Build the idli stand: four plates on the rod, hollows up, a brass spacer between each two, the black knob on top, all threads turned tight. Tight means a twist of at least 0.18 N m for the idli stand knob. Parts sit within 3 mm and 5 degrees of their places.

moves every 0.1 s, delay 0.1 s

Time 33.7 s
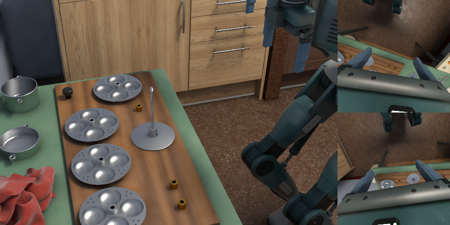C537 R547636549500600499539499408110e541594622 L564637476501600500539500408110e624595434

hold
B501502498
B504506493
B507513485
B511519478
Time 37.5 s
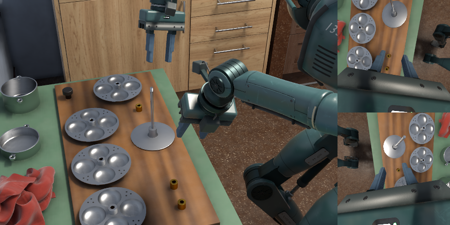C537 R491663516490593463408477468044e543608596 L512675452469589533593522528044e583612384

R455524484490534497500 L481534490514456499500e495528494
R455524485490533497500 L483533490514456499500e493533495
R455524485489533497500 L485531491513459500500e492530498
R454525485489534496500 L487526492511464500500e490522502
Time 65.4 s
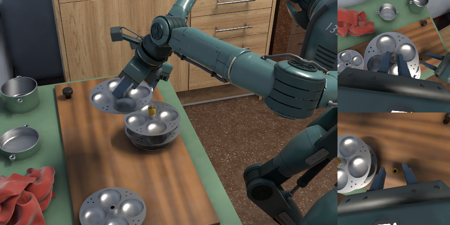C537 R477696523456582464436500577044e540620599 L473660478447582519535501594020e553612412

L532501531500501499500e501488508
L527502526e500490509
L517506517e499495506
L508509508
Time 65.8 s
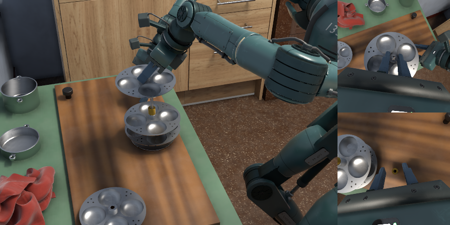C537 R477696523456582464436500577044e540620599 L487660491447583520536501593020e553607416

L502507502
hold
hold
hold
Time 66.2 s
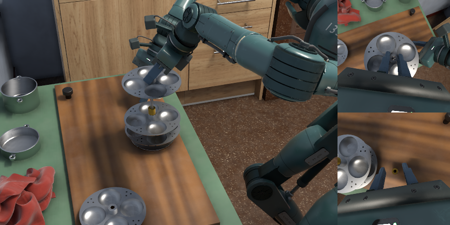C537 R477696523456582464436500577044e540620599 L489662493448583520536501593020e553608417

R501505500 L500505500500500501500
R501511500 L499510500
R500515499 L499512499
R500516499500500501500 L499510500
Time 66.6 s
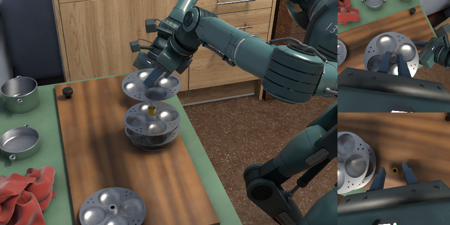C537 R478699523456582464436500577044e540621599 L489665493447582520536501593020e552609417

R501515500e497515500 L500510500
R500511500500500500460e499514503 L500510500
R499506500500500500460e500509503 L500510500
R500502500500500500460 L500510500
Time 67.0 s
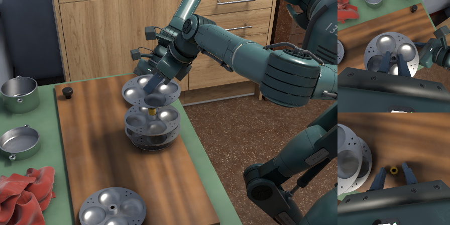C537 R478705523455582464436499577039e539626599 L489670493447582520536501593020e552611417

R500500500500500500465 L500513500
L500514500
R500500500 L500518500
R500499500 L500522500
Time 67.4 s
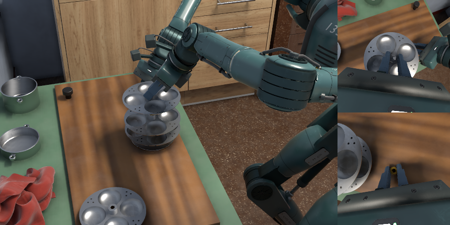C537 R478705523455582464436499577017e539627599 L489675493447582520536501593020e551613417

R499495502 L500519500
R499490503 L500511500
R499481504 L500505500
R498475505
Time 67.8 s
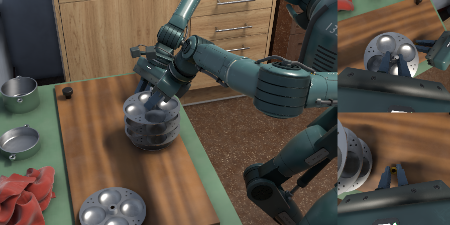C537 R477702524455582464436499577017e539626600 L489682493447582520536501593020e549617417

R499478504
R499485502
R500493501
hold
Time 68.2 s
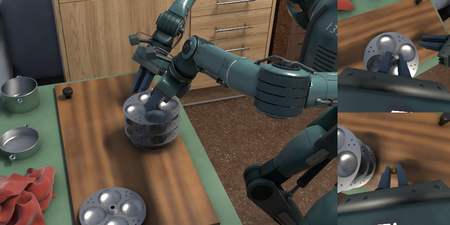C537 R477694525455582464436499577017e541622602 L489682493447582520536501593020e549617417

hold
hold
R500494499 L500500500500500500524
R500485498 L500499500
R501471496e504483499 L503495499
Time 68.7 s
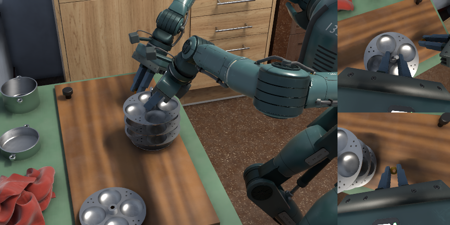C537 R477692525455582464436499577017e542622603 L489682493447582520536501593026e549617417

R502460494 L507490496
R504453490 L513483491e510487490
R506453485 L516480485500499500500
R510460474 L513487473500498500500
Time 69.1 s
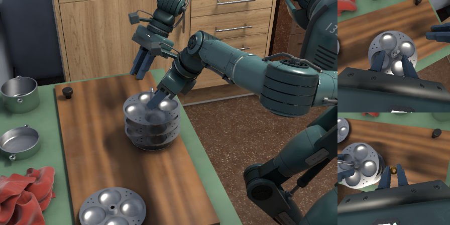C537 R478675522455582464436499577017e544614602 L492677490447582520536501593044e551614414

R513469463 L509499461500496500500
R515479455 L504507453500495500500
R516485454e493484465 L500510450500495500500e524508469
R515490458e495486468 L493511451500495500500e522508473
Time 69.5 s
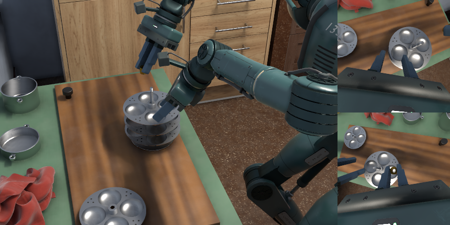C537 R484663506455582464436499577017e542607593 L496676474445582517531501595044e560614402

R513494466 L487511452500495500500e519510478
R508502480 L481512454500495499500e514510484
R503508491 L476512456500495499500
R501508498 L473511458500494500500
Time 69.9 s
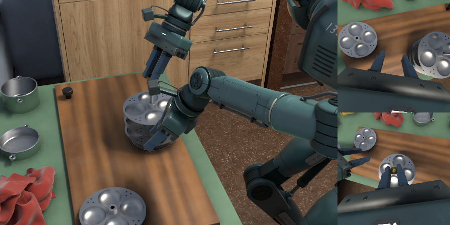C537 R488661493455582464437499577017e540603582 L489681453445582513524500597044e568618393

L471511459500494500500
R500500500 L470511459500495500500
L470513461500495500500
L474517464500495500500
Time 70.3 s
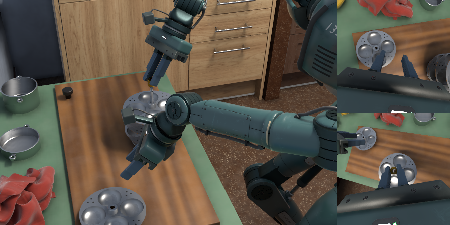C537 R488663493455582464436499577017e539603581 L477687436444583509516500599044e568623391

L479519470500495500500e492508505
L487517480
L493513491499498501500
L498508497
